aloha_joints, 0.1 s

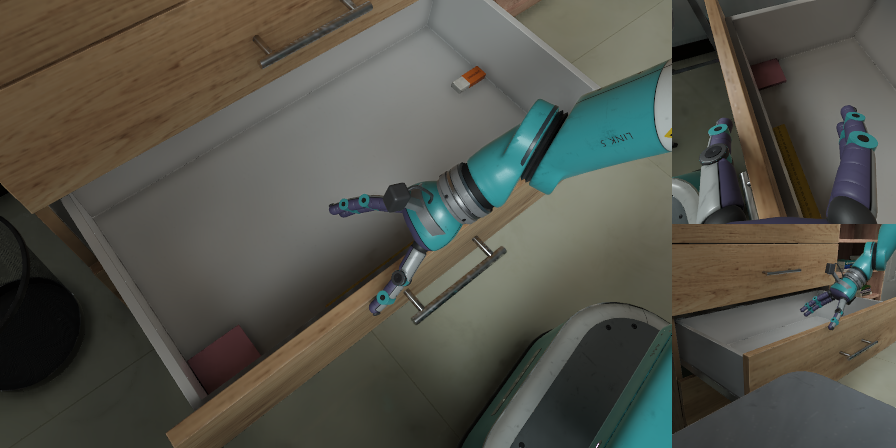R joints 4 36 116 77 48 -67, 500 120 164, 39 63 -67, 87 -49 4, 106, tips 0 -62 123, 10 63 123, -10 63 123. Torso joints 113. Camera 381 332 720, 27 -36 -89, -75 -66 4
[0.067, 0.632, 2.030, 1.348, 0.833, -1.171, 1.00, 0.000, -0.062, 0.123, 0.010, 0.063, 0.123, -0.010, 0.063, 0.123, 0.113]

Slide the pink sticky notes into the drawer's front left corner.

[0.122, 0.564, 1.981, 1.146, 0.893, -1.000, 1.00, 0.000, -0.063, 0.122, 0.010, 0.063, 0.123, -0.010, 0.063, 0.123, 0.113]
